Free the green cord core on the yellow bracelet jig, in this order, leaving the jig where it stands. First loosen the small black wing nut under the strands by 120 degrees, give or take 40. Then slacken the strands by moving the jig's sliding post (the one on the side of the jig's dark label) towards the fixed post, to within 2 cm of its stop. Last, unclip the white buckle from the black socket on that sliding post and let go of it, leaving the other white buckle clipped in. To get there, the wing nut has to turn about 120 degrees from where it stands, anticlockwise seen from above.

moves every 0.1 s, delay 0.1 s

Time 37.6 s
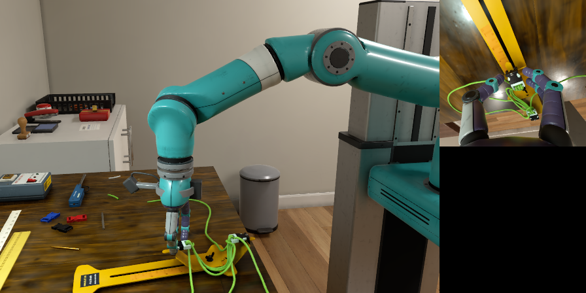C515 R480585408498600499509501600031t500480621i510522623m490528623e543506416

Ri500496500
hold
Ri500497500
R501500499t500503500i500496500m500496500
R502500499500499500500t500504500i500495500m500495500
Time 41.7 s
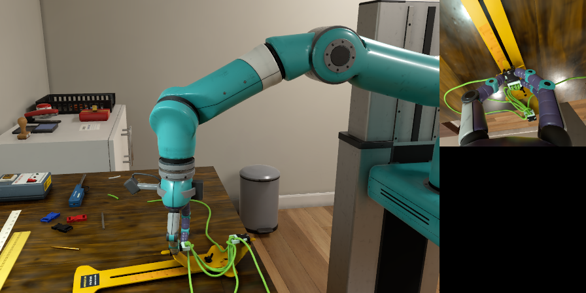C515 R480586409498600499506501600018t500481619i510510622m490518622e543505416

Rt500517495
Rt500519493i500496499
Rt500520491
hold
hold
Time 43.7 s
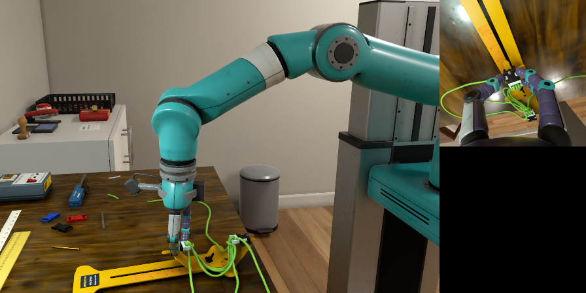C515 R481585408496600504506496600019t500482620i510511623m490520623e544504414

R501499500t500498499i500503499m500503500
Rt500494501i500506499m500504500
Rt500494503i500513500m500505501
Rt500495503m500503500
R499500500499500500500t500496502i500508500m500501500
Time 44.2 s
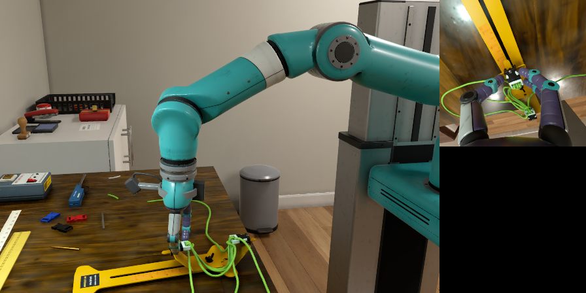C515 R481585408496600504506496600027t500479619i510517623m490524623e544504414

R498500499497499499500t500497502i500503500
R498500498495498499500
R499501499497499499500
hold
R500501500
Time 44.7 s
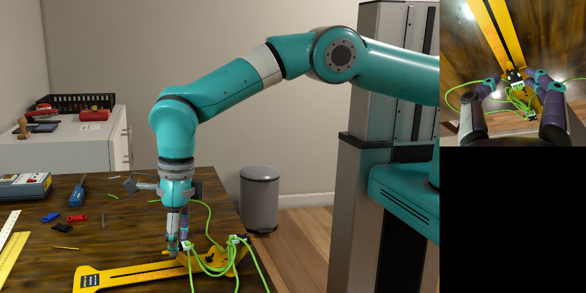C515 R480585407497600499505501600036t500474622i510525623m490525623e543506415

R500501500
hold
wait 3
R500500501
hold
hold
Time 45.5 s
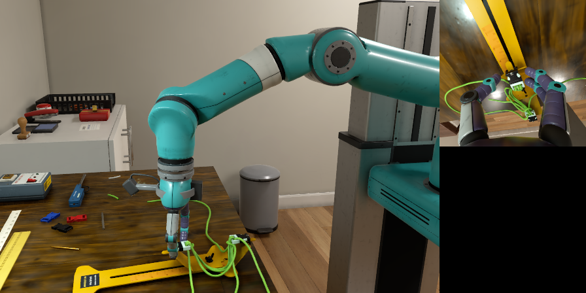C515 R480585408497600500505501600037t500474622i510525623m490525623e543506416

hold
Rt500505501i500496501
Rt500511498i500491498
Rt500511498
Rt500512497i500491498
Rt500511497i500491497
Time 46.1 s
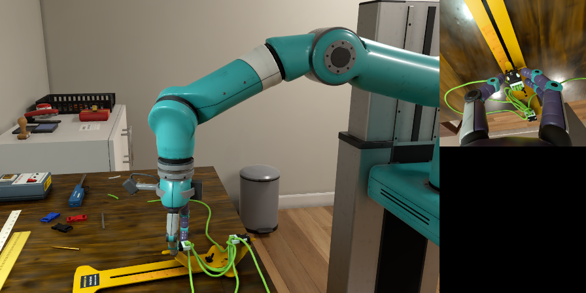C515 R480585408497600500505501600024t500483621i510518622m490525623e543506416

Rt500510497i500491497
Rt500510497i500492497
R500500501t500510497i500492497
Ri500492496
Ri500492496
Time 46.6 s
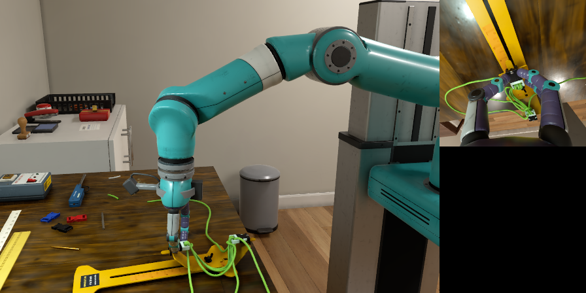C515 R480585408497600499505501600015t500489620i510513620m490525623e543506415

R500502501i500492497
Ri500492496
Ri500492496
hold
Ri500493497
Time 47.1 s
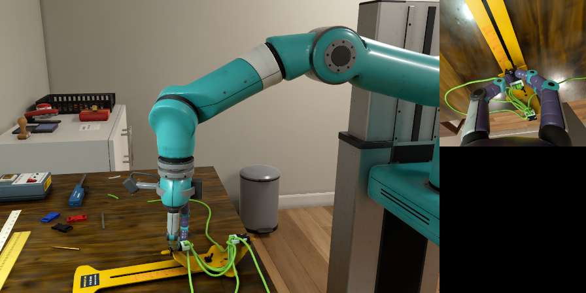C515 R480585408497600499505501600010t500493619i510510618m490525623e543506416

R500502500499500501500
R501502500497500506500
R501503500495500510500
R502503500494500511500
R501502500494500509500
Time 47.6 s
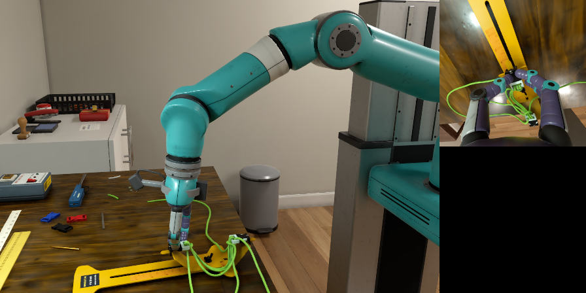C515 R480585408487599494505506600010t500493619i510510618m490525623e545500417

R501502500497500505500
hold
hold
Rt500497503i500496501m500495501
Rm500496501
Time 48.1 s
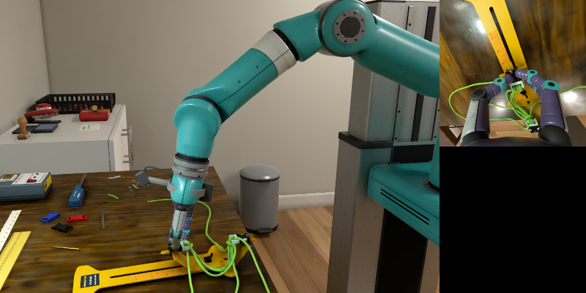C515 R480585408481598490504511599010t500493619i510510619m490525623e547495418

Rt500498503m500492499
Rt500498503i500496501m500491498
Rt500497503m500491498
R500504499500500500500t500495503m500491498
Rt500493503i500496500
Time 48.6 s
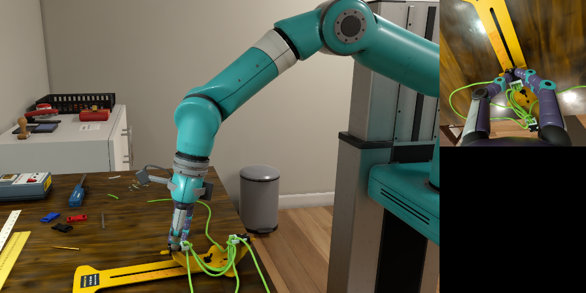C515 R480584408481598490504511599009t500492622i510509622m490520623e547495418

Rt500492503i500496501
hold
hold
hold
hold
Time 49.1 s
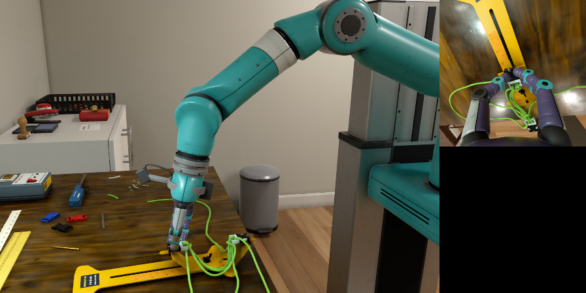C515 R480584409480598490504511599010t500489623i510507623m490519623e547495419

R501505497500504500500t500501499
R501505497500507500500t500502498
R502505497499510500500t500503497
R502505497499511501500t500503497
R502505497499511501500t500503498i500499500
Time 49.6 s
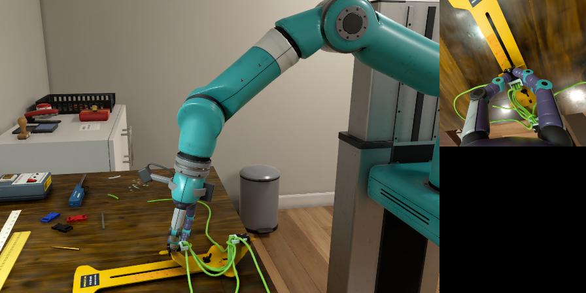C515 R480584408478597491512511599009t500490621i510507623m490520623e548494418

R502505497500510501500t500502500m500490497
R502504497500507500500
Rt500501500i500501500
Ri500502501
hold
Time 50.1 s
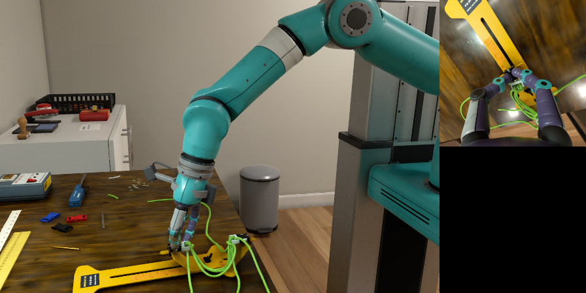C515 R481584408475597494525512596008t500491620i510505622m490521623e548492417

hold
R502504498
R502504499m500490497
R503503499
R503502499
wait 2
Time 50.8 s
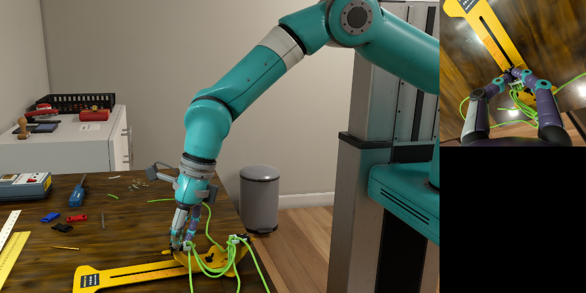C515 R481584408476597494525512596008t500491620i510505622m490521623e549492417

hold
Rt500490500i500501500m500499500
Rt500492499i500501500m500500501
Rt500493498m500499500
Rt500490499
Rt500494501i500500501
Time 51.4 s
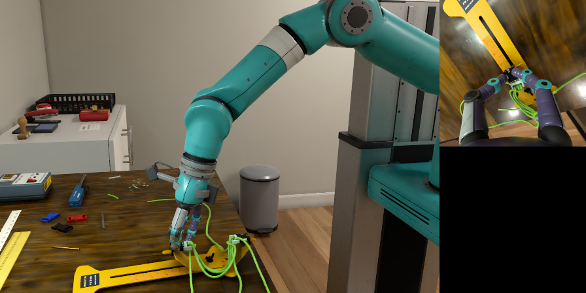C515 R481584408476597494525512596016t500484619i510505622m490523624e549492417

Rt500498502
Rt500502502
hold
Ri500501500
Rt500501500
Ri500502501m500497499
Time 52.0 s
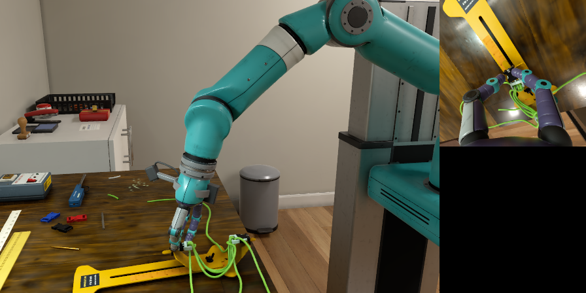C515 R481584408476597494525512596018t500482620i510505622m490522624e549491417

hold
R501502499500501500500i501502501
R501503499500504499500i501502501
R500503498500507499500i501502501
R500503498500510498500i501503502
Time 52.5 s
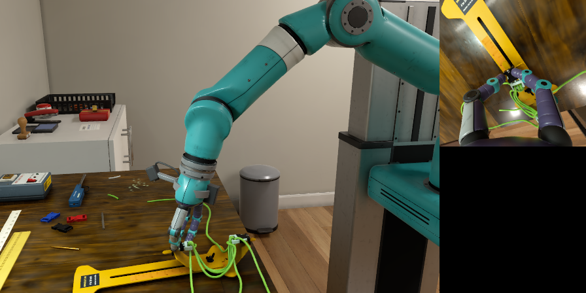C515 R482585409476597495529512595017t500482620i510504622m490523623e549492417

R500503498500511498500i501503502
R501503497500511498500i501504502
R501503497500510498500t500501500i501505502m501495499
R501503498500507498500i501505502m501494499
Rt500502500i502506503m501494499
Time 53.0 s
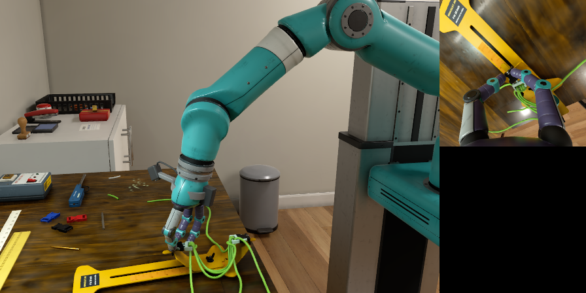C515 R481585408478598500546511588018t500482620i510503621m490525624e548493416

Ri502507503m501493499
Ri502507503m501493499
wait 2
R501503498500504499500
R501503498500508498500
R501503498500510498500
R500503497500511498500
